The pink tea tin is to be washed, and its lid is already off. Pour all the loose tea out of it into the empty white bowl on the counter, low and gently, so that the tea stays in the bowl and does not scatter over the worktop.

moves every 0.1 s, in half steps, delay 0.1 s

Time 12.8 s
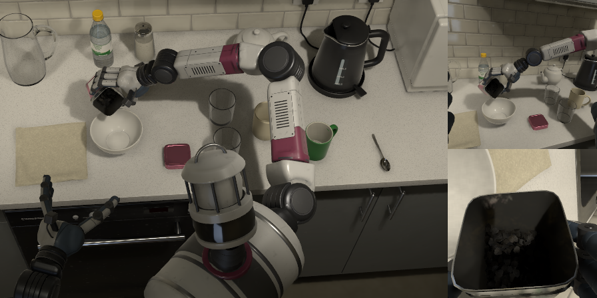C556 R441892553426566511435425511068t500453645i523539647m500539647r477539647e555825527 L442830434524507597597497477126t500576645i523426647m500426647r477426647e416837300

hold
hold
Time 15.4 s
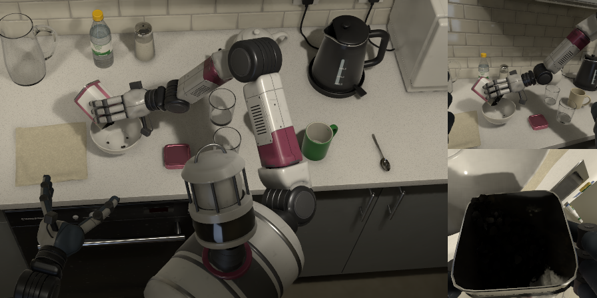C556 R440893541410541514464446424068t500453645i523539647m500539647r477539647e536805513 L442830434524507597597497477126t500576645i523426647m500426647r477426647e416837300

R506502491516494511500
R506500491516494511500
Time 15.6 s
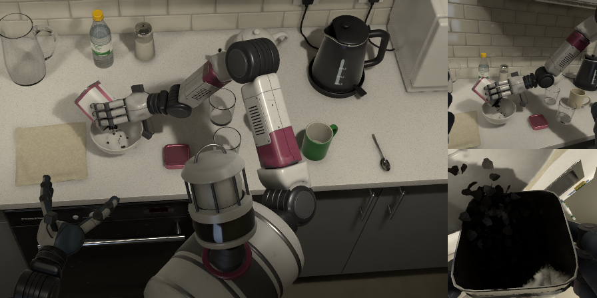C556 R440893540408538514467449421068t500453645i523539647m500539647r477539647e535806513 L442830434524507597597497477126t500576645i523426647m500426647r477426647e416837300

R508500488516494511500
R508500488517496513500
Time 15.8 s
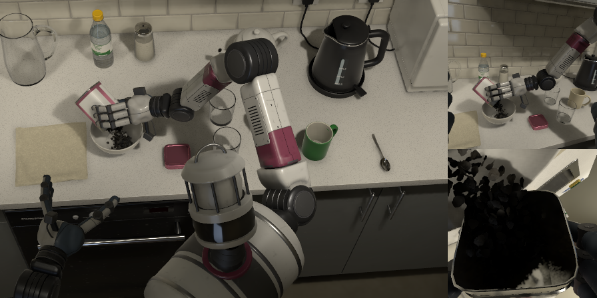C556 R441893539407533514471453417068t500453645i523539647m500539647r477539647e535806514 L442830434524507597597497477126t500576645i523426647m500426647r477426647e416837300

R508500490517496513500
R508500490515496514500
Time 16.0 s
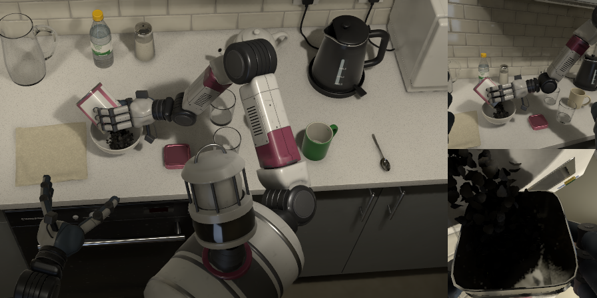C556 R442893537405526515475458413068t500453645i523539647m500539647r477539647e534808514 L442830434524507597597497477126t500576645i523426647m500426647r477426647e416837300

R508500490515496514500
R510502490515498516500
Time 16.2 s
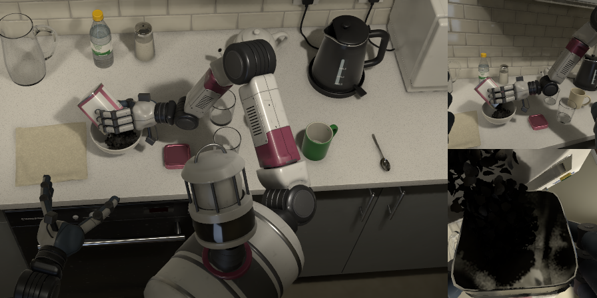C556 R443893536403521515478461410068t500453645i523539647m500539647r477539647e534810516 L442830434524507597597497477126t500576645i523426647m500426647r477426647e416837300

R510502490515498514500
R507502493510498510500
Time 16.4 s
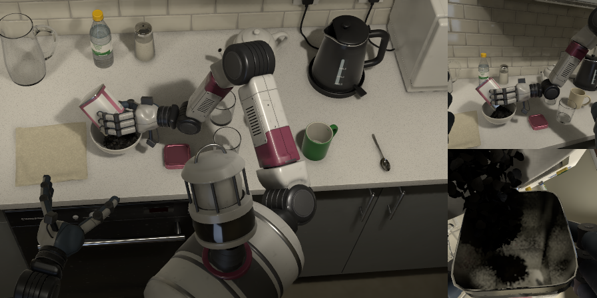C556 R444893535402515515481465408068t500453645i523539647m500539647r477539647e534812517 L442830434524507597597497477126t500576645i523426647m500426647r477426647e416837300

R504500497508498509500
R502500498
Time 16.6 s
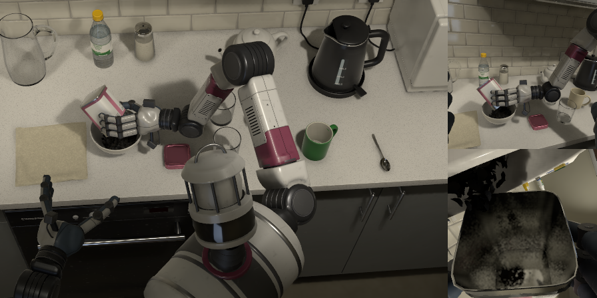C556 R445893535402511515482467407068t500453645i523539647m500539647r477539647e534814518 L442829434524507597597497477126t500576645i523426647m500426647r477426647e416837300

hold
hold
